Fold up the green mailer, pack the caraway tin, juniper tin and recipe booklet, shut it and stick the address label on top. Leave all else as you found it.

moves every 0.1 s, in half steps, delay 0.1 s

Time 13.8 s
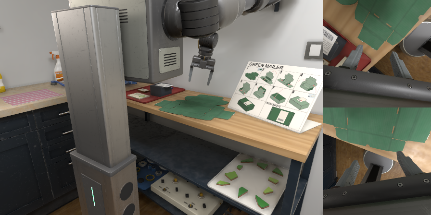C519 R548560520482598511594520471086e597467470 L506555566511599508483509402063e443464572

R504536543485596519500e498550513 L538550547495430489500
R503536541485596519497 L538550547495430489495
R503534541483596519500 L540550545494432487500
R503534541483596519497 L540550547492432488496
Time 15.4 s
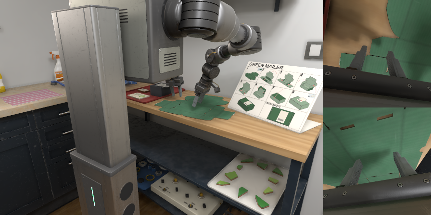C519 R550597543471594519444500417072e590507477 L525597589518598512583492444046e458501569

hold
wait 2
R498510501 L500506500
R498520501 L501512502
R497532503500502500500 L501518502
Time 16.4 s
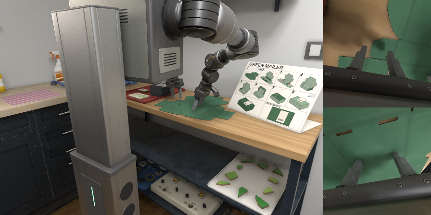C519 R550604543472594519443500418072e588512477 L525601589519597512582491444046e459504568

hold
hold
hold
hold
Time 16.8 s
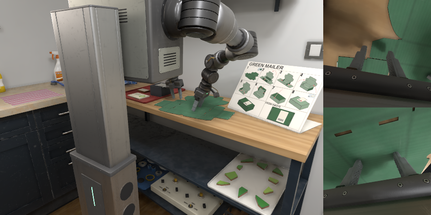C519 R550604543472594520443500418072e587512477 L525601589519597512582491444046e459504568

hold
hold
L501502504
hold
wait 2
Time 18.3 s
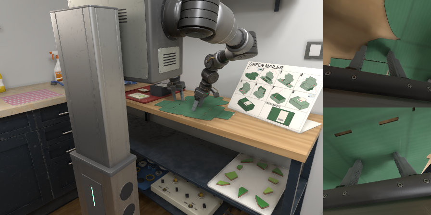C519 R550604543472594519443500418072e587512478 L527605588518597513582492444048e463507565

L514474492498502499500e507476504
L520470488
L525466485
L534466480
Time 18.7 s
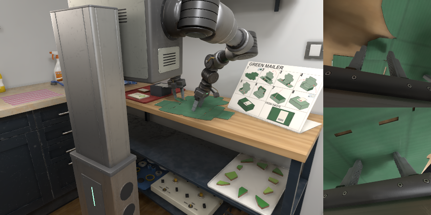C519 R550604543472594520443500418072e588512477 L528599587518598513582493443048e464503566

L540472474
L548480470
R498518501 L549490467
L557502461
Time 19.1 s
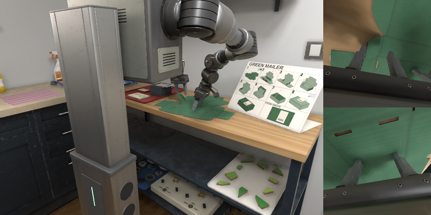C519 R550604543472594520443500418072e588512477 L533592584517598514582493444049e467498565

L561518460
L557536461
L548554470
L532568481
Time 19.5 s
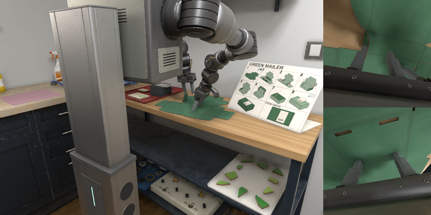C519 R550604543472594520443500418071e587513478 L545590576518597513582492443044e477498559

L518570491
L517538493
L505514495
L481488493
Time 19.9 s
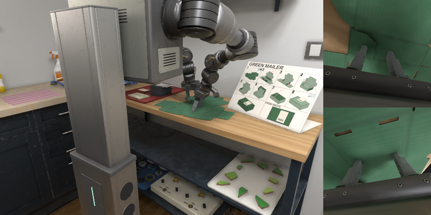C519 R550604543472594520443500418071e588512477 L549601573518598512582491443046e483506552

L453474488
L427474485
L410484482498500501500
L403494482495500504500
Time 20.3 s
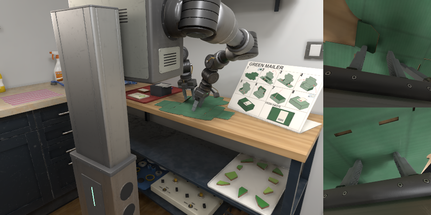C519 R550604543472594520443500418071e587512477 L542597570519597512582491443046e473503560

L403496480493500506500
L403500480491500507500e425486536
L401502480491500507500
L402506476490502507500
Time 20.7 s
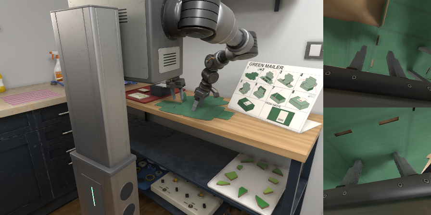C519 R550604543472594520443500418071e587512477 L522595565517598510582491443046e457501569

L408512468491502507500
L423522457493500504500
L445530451
L467530457
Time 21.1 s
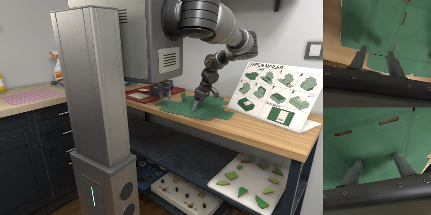C519 R550604543472594520443500418071e588513477 L504597559514599505582491443046e443501574

L479524469499500502500
L489514482
hold
hold
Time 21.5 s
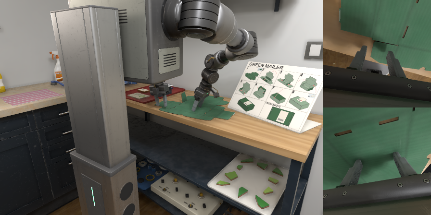C519 R550604543472594520443500418071e588513477 L499602552513599504582491444046e441505574

hold
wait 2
L503504503
hold
L503504503
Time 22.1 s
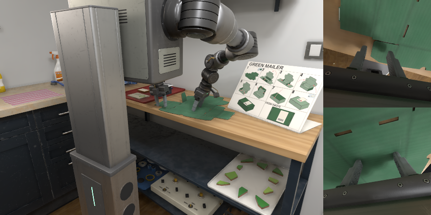C519 R550604543472594520443500418071e588513477 L499602552513599504582491444046e441505574

hold
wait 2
L503514503500502500500
L506526500
L517524493
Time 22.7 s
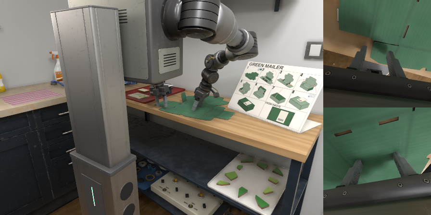C519 R550604543472594520443500418071e588513477 L499603552513599504582491443046e441506573

L525510487
L523504487
L515502494
L510496497
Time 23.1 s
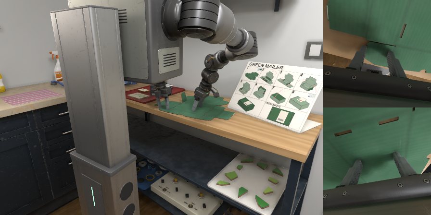C519 R550604543472594520443500418071e587513478 L502605550512599505582493443048e445508572

L510488497
L513478496
L515472494
L519468493
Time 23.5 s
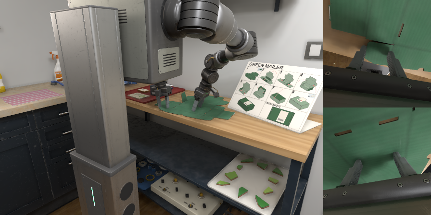C519 R550604543472594519443500418071e588512477 L502602550512599504582493443048e446507572

L523466487
L532466482e524474497
L541472476e533480493
L546478472e538486489
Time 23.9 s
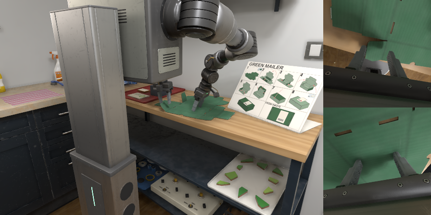C519 R550604543472594519443500418071e587512477 L505595548511599505582493443049e449502572

L551488469496500495507e538496487
L559502465
L562516462
L560536462
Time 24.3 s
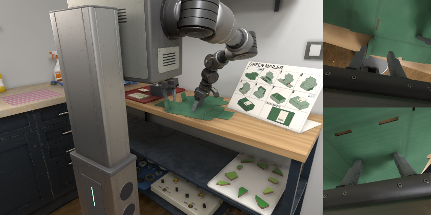C519 R550604543472594520443500418071e587512478 L513589542511599505582494443047e458498570

L549556469
L532570482
L520568490
L515536494
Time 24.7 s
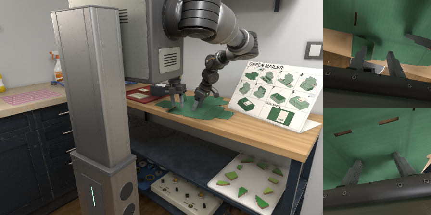C519 R550604543471594520443500418071e587513477 L522599535512599504582492443046e467504564

hold
hold
L502502501500500500500
L501502504
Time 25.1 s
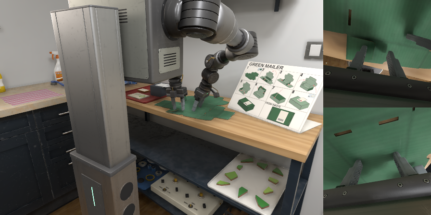C519 R550604543472594520443500418071e587512477 L524602534513599504582491443046e468508563

hold
hold
R498514501 L503490524
R498510501 L505480548
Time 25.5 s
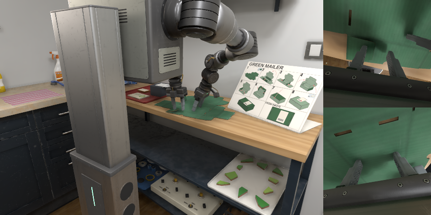C519 R550604543472594520443500418071e587512477 L524602535513599504582491443046e468507562

L515478566
R500506500 L522486564498494499505
R504486501501494498500 L525492545489466497500
R515466502504484493494 L522498525479434493510
